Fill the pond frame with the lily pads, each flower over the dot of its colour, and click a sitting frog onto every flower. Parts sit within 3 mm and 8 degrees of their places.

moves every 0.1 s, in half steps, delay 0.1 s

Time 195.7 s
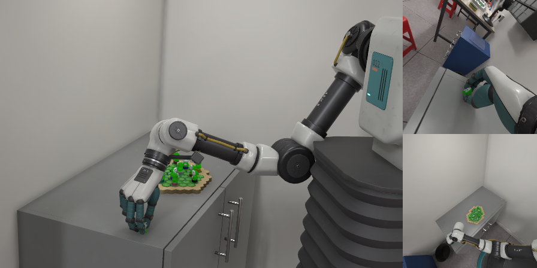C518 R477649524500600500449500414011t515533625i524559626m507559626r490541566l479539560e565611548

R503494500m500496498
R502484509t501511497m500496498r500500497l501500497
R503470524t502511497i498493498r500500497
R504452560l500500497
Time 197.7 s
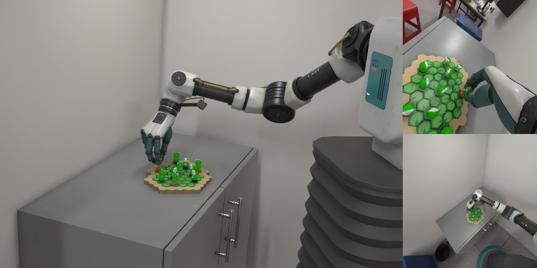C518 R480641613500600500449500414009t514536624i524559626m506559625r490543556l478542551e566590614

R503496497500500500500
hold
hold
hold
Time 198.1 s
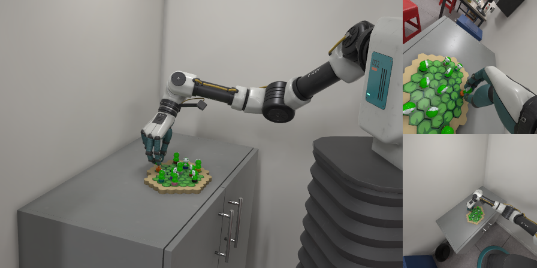C518 R480641614500600500449500414009t514536624i524559626m506559625r490543556l478542551e566590614

hold
hold
R503494497
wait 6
R503498497
R504500499
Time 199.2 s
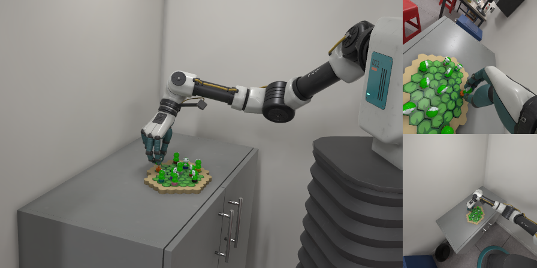C518 R480640613500600500449500414009t514536624i524559626m506559625r490543556l478542551e566590614

R506504498
R504506499
R503508497
R502508499
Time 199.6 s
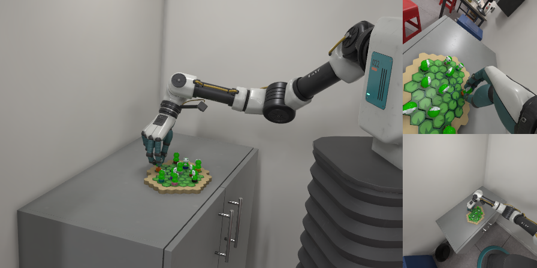C518 R480642613500600500449500414009t514536624i524559626m506559625r490543556l478542551e566590614

R502508499
R502506499
R503504497
hold
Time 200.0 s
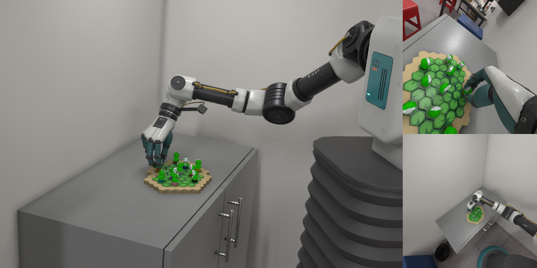C518 R480644613500600500449500414009t515535624i524559626m506559625r490543556l478542551e566591613

hold
R502498499t501507498i499495499m500497499
R502496499t500501500i500501500m500500501
R502492499t500498500i500502500m500502500
R503488497t500496500i500504500m500504500
R506478498t500490499i500510499m500511499r500499502l500499501
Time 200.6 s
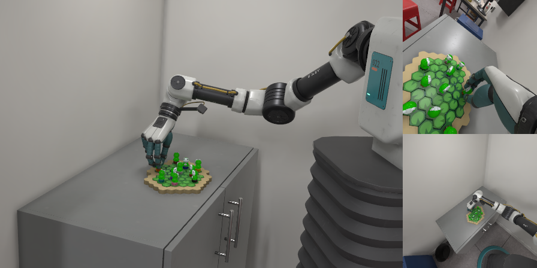C518 R480643613500600500449500414011t514534625i524560626m506560626r490543556l478542551e566591613

R510464496t501478499i499521499m500523500r500496504l501498505
R522436492t501478499i500522499m500522500r500499505l500499504
R532414488t501484500i500515500m500514500r500499503l501498504
R528400489t500493500m500505500r500501504l500499505
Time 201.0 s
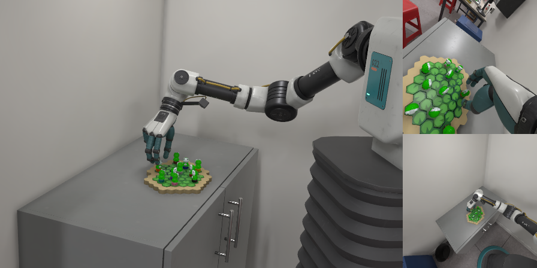C518 R482637613500600500449500414049t515515624i524579625m506580625r490541559l478540554e569589617

R513408494
R503428497r500501503
R500452497r500500502
R500476497l501500501
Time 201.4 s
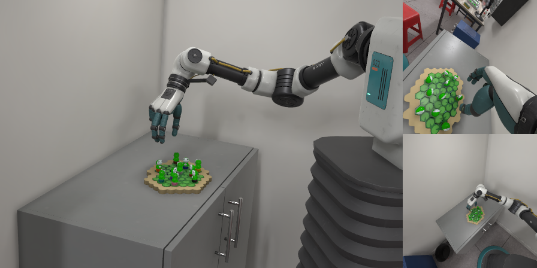C518 R485620612500600500449500414062t515508624i524585625m506585625r490542563l478539559e573581626

Rr500499501
Rr500499501
hold
Rr500499501
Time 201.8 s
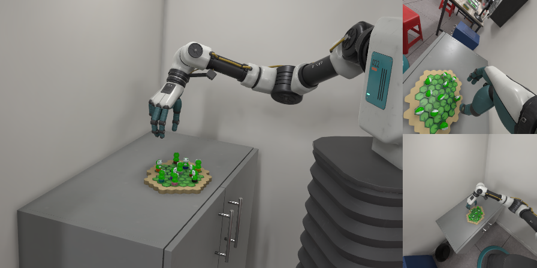C518 R485617612500600500449500414062t515508624i524585625m506585625r490541565l479539560e573580626

hold
hold
hold
hold
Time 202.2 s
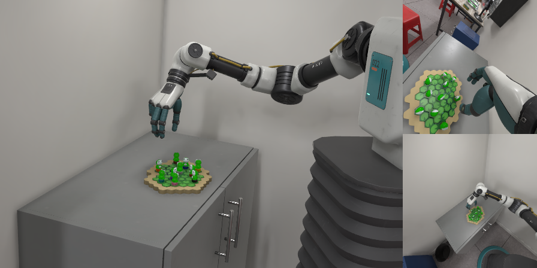C518 R485617612500600500449500414062t515508624i524585625m506585625r490540566l479539560e573580626

hold
hold
hold
hold
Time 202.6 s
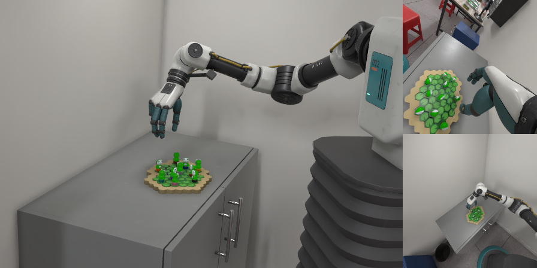C518 R485617612500600500449500414062t515508624i524585625m506585625r490540566l479539560e573580626

done
